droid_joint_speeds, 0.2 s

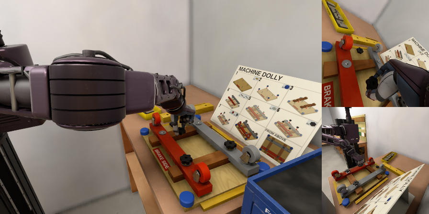R joints 100 52 -115 106 76 -37 24, 525 -147 104, 0 0 -100, 80 60 0, 20, tips 13 16 104, 12 59 105, 6 38 52, -8 35 47, -18 35 43. Torso joints 647. Base. Camera 288 -640 435, 30 86 -41, 93 -36 -7

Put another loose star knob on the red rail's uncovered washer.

[0.05, -0.32, -0.01, 0.27, -0.14, 0.00, 0.17, 0.94, 0.000, 0.000, 0.000, 0.000, 0.000, 0.000, 0.000, 0.000, 0.000, 0.000, 0.000, 0.000, 0.000, 0.000, 0.000, -0.016, 0.000, 0.000, 0.00]
